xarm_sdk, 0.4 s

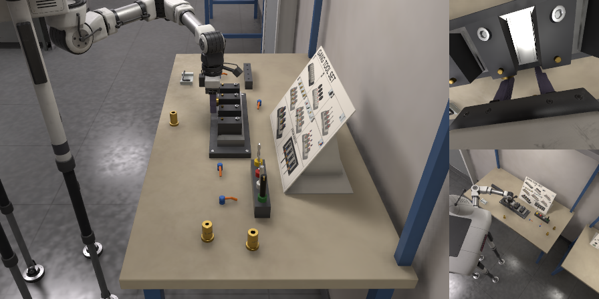R 622 -252 929, 0 0 -100, -43 -90 0, 44. Base. Camera 122 -1378 1610, 35 74 -57, 90 -44 0
arm.set_servo_cartesian([621.8, -251.8, 929.0, -179.9, 0.0, -25.4])
arm.set_gripper_position(341)
base.move(0.0, 0.0, 0.0)

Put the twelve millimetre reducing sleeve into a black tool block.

arm.set_servo_cartesian([614.0, -247.5, 961.3, -179.9, -0.3, -25.9])
arm.set_gripper_position(418)
base.move(0.1, -0.2, 0.0)
